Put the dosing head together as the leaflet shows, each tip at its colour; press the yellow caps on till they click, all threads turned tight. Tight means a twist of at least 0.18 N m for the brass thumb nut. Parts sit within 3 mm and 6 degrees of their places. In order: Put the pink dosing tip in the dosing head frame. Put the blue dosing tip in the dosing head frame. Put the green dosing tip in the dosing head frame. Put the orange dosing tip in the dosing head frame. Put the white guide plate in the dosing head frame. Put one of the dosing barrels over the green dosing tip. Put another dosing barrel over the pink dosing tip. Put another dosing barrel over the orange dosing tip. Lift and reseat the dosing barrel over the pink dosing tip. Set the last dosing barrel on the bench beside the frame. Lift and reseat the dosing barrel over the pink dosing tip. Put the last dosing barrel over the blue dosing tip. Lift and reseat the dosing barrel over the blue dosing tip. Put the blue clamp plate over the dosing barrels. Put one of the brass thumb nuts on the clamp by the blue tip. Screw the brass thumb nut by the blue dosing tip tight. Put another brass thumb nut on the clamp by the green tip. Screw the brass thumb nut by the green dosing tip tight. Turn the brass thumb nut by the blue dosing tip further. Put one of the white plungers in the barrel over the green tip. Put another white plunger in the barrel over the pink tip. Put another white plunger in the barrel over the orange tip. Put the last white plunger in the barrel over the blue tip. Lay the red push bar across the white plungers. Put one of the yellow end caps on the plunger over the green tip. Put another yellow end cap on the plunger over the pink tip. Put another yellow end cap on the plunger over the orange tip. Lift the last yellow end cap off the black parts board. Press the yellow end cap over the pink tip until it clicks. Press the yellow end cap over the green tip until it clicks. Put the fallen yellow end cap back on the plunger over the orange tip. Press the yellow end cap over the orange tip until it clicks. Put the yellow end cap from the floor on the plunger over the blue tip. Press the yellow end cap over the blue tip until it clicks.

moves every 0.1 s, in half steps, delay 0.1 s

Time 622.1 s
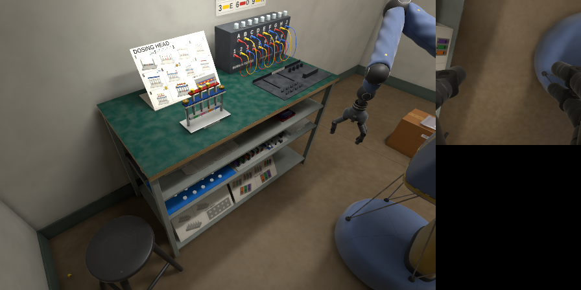C544 R670707490500600500583500445109t500433677i515565678m485566678e719576573

R500536498e504542504
R500536498e504540502
R498538498e504542502
R498540498e504546504
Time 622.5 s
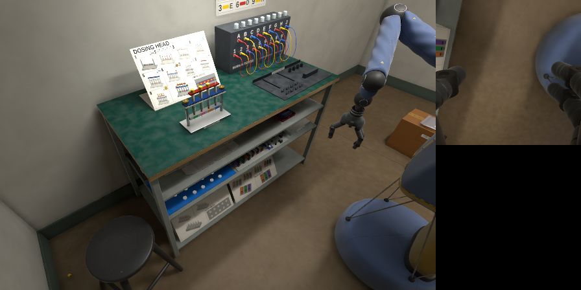C544 R670716490500600500583500445109t500433677i515565678m485566678e719584573

R500538498e506544504
R500540498e506544504
R500538498e506544502
R500534498e508540502
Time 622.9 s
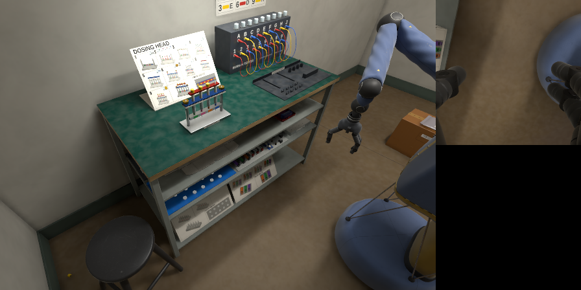C544 R670725490500600500583500445109t500433677i515565678m485566678e719593573

R500528498e508534502
R500522498e506528504
R500514498e504520506
R500508498e502514504
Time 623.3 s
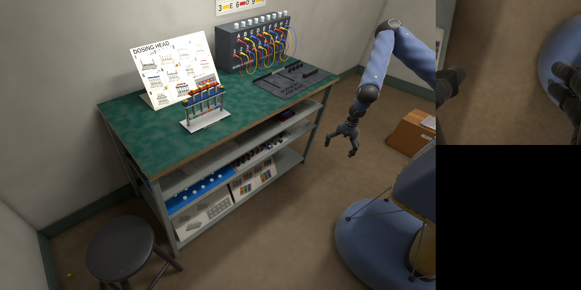C544 R670731490500600500583500445109t500433677i515565678m485566678e720599573

R500504498e502508504
hold
hold
hold
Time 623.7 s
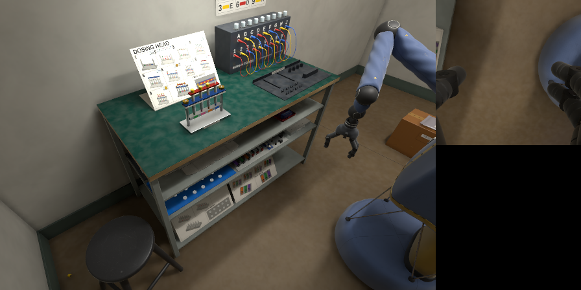C544 R670732490500600500583500445109t500433677i515565678m485566678e720599573

R500502498t500499500i500501500
R504520500498506504500t500491500i500510500m500509500
R508542504496510508500t500483500i500518500m500517500
R514568509493516514500t500479500i500523499m500523499
R517588511491522518500t500486500m500517499e547598549
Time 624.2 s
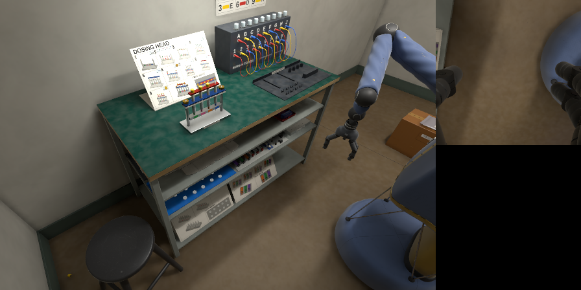C544 R670739491496600498580502440134t500421677i515578679m485578679e724610578

R519600511491524520500t500491499e561612553
R519606511491526520500e571628552
R521608511489526521500e589638549
R519604511489526521500e606638542
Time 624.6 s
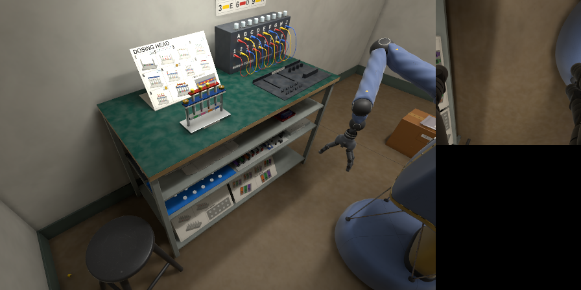C544 R674762493481598493567507426152t500408677i515590678m485591678e737636589

R519602511491526522500e612638532
R519604511491526522500e625636523
R519598511491524520500e625616515
R517594511491522520500e630610503
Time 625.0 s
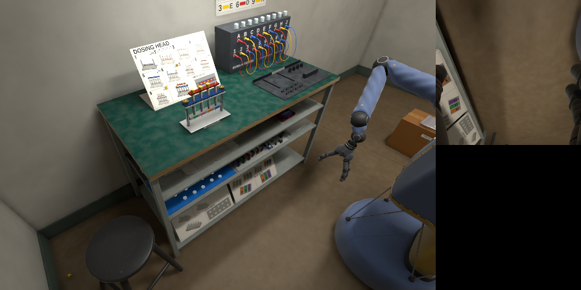C544 R678785496466594491550510414152t500408676i515590678m485591678e760663593

R518594509491522520500e639616494
R515590511491522520500e635610483
R517590511491522520500e628602475
R517590511491524520500e616598466
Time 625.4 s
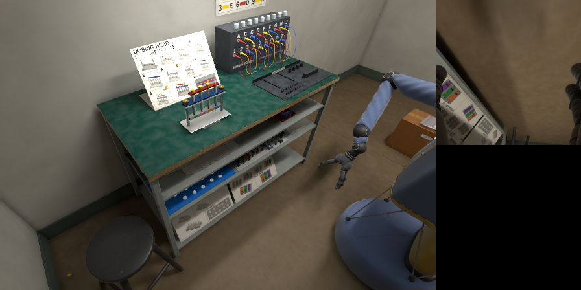C544 R681805498453588492533509406152t500408676i515590678m485591678e784686590

R517592511491524522500e600592461
R517598513491524522500e583592456
R517600515491524522500e565590453
R517596511491524522500e547584452
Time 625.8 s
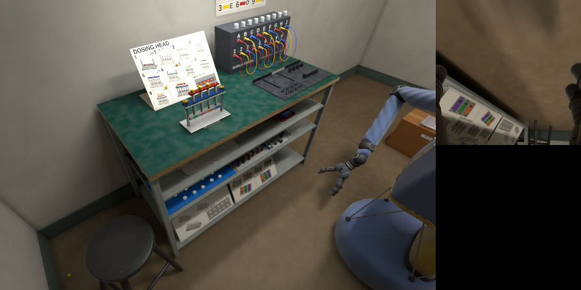C544 R685827501441580495515505401152t500408676i515590678m485591678e800705581

R515586511493522522500e535578454
R512572509495518518500e534570456
R508550506497514512500e528554463
R506528502498508508500
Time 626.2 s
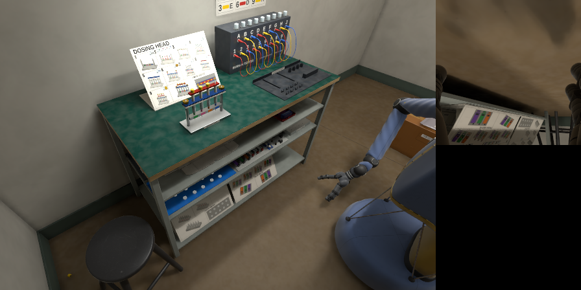C544 R688845504431572501500500400152t500408676i515590678m485591678e807719573

R500508500
hold
hold
hold
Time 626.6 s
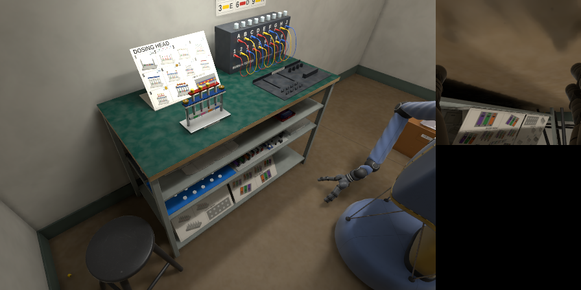C544 R688847504429571502497500400152t500408676i515590678m485591678e808721572

hold
hold
R500498502
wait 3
R510486507498506498500
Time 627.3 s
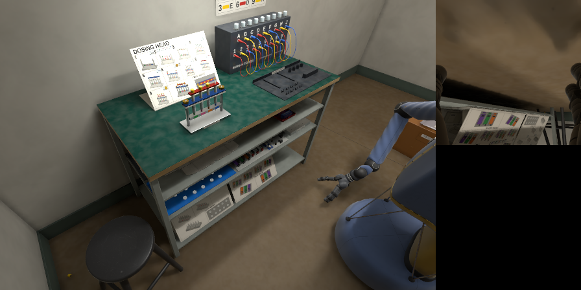C544 R688847504429571501497500400152t500408676i515590678m485591678e808721572

R519472513494514496500
R531458518492522494500
R541450524490526493500
R547446527488530491500e552458509
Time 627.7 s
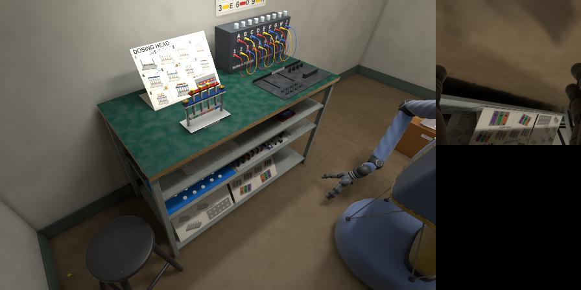C544 R695839508433574508482494402152t500408676i515590678m485591678e817715572

R553446527486532491500e552454509
R555446527486532491500
R557448527488530491500
R559450527488530491500
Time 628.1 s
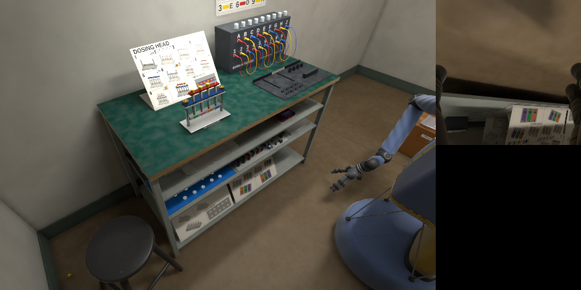C544 R707827514441579515458486410152t500408676i515590678m485591678e829705574

R561454527486532491500
R565458526487532489500e550444501
R567458524487532489500e552438501
R567462524486532491500e552440495
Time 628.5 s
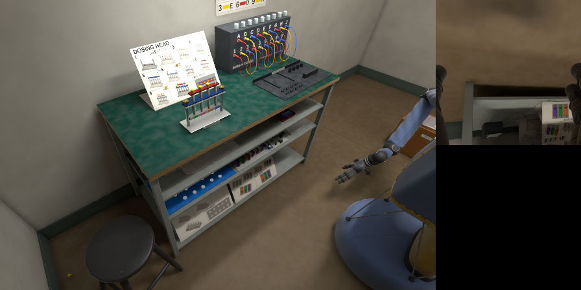C544 R722818520451585520437481425152t500408676i515590678m485591678e841693573

R569464524487532489500
R571468522487532489500
R571470522489532489500
R573472520487530489500
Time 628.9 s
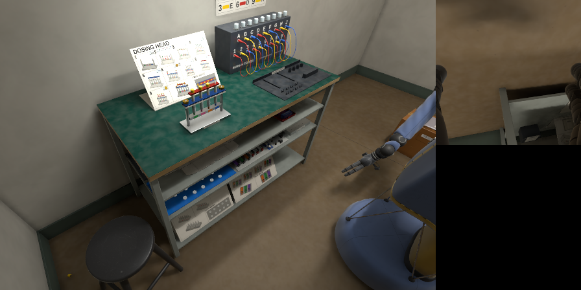C544 R738811526462590522419479445152t500408676i515590678m485591678e853680571

R573472520487530489500
R575476520487532489500
R575478520487532489500
R575480518487532489500
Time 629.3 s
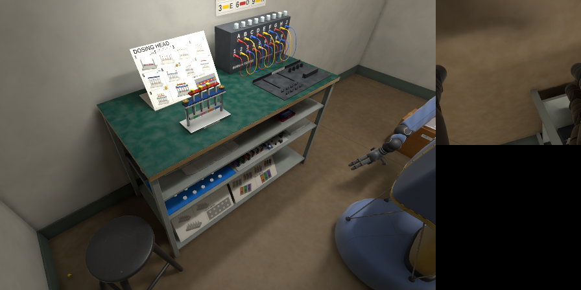C544 R755806530473594520407480469152t500408676i515590678m485591678e865668566

R577482518487532489500
R577484516485532489500
R577486518485532489500
R577488516487530487500
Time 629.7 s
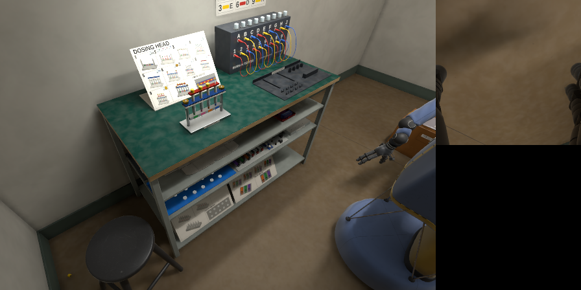C544 R772803534484598515401485494152t500408676i515590678m485591678e875658559

R579488514487530487500
R579490516487532489500
R577492516487532489500
R571494514487530489500e534478466
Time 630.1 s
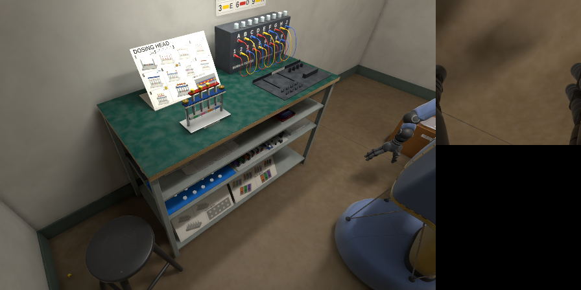C544 R790801537494600507402493520152t500408676i515590678m485591678e884650550

R563494511488526491500
R550496509492520494500
R536496504494512494500
R518496503496506496500
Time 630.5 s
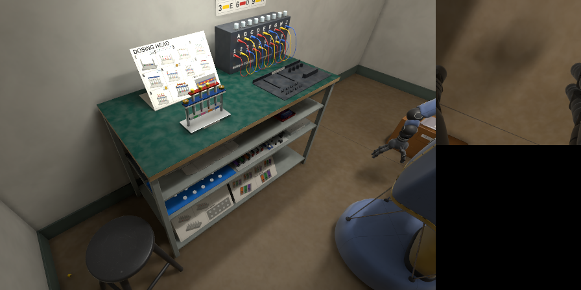C544 R802800539500600501406499535152t500408676i515590678m485591678e889646544

hold
hold
R498498498500500500500
hold
R500494500
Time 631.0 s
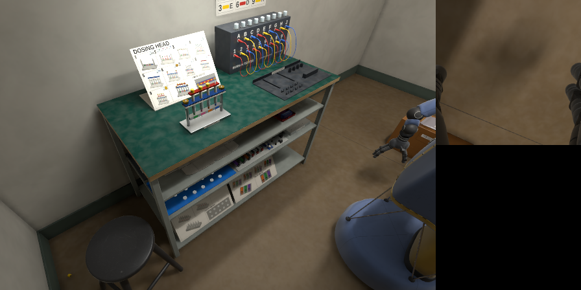C544 R802800539500600500407500536152t500408676i515590678m485591678e889646544

R500488500e502492498
R500482498e500484500
R500476498e500476502
R500470500e500472500
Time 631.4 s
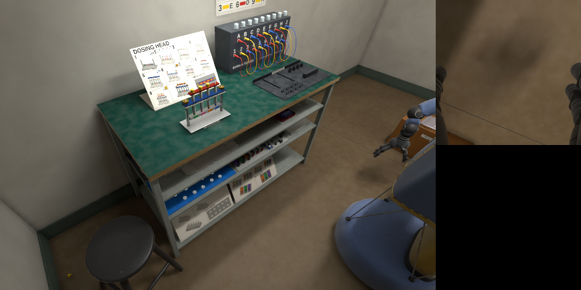C544 R803797539500600500407500536152t500408676i515590678m485591678e889643544

R498464500e500466500
R500458500e500460500
R500452500e500452500
R500448498e502452498
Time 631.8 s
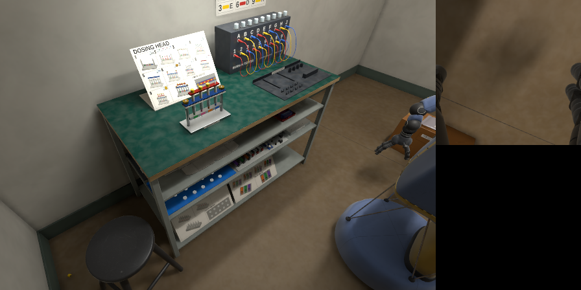C544 R803789540500600500407500536152t500408676i515590678m485591678e889634544

R500442498e504452494
R500450500e504458494
R498458498e502464498
R498460498e500460500
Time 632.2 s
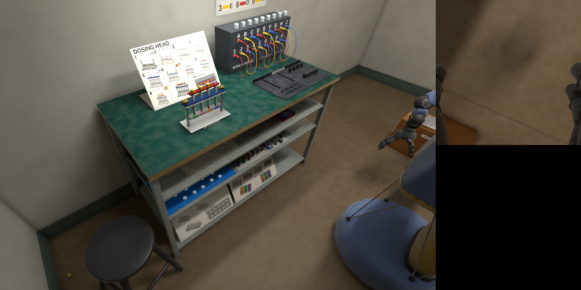C544 R803778539500600500407500536152t500408676i515590678m485591678e890625543

R500454500e500456500
R500460498e500460500
R500458498e500460498
R498456500e500456500
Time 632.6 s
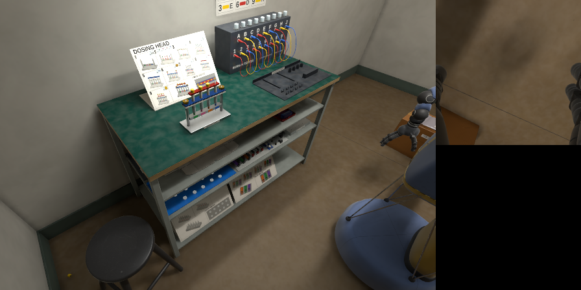C544 R802769539500600500407500536152t500408676i515590678m485591678e890616543

R500456498e500456500
R500454500e500456500
R500456498e502460498
R500462498e504466496
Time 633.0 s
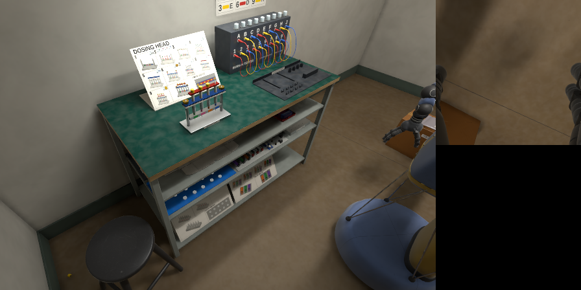C544 R802760539500600500407500536152t500408676i515590678m485591678e890606543

R498462500e502462498
R498456500e500456500
R500452498e500454500
R500450498e502454498
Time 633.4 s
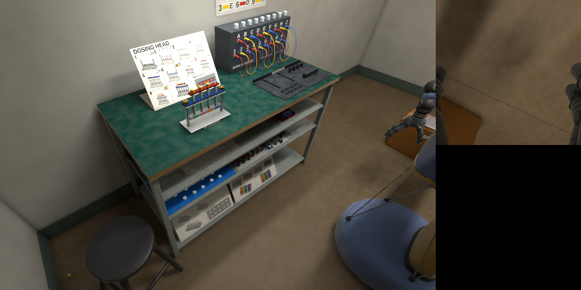C544 R802751540500600500407500536152t500408676i515590678m485591678e890597543

R500454498e502456498
R500458498e500458500
R498460500e500460498
R500458498e502460498
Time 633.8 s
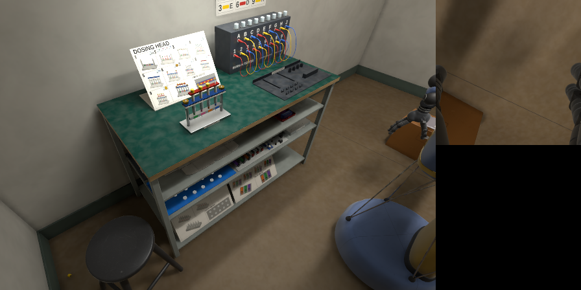C544 R802742539500600500407500536152t500408676i515590678m485591678e890588543

R500456498e500456498
R500454498e502456498
R498452500e502454498
R500454498e502456498
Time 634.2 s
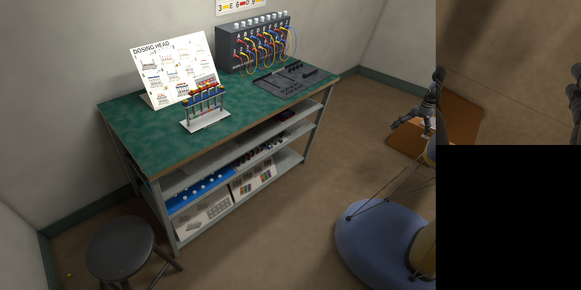C544 R802732540500600500407500536152t500408676i515590678m485591678e890578543

R500456498e500456498
R500454498e502454498
R500452498e502454498
R500452498e500454496
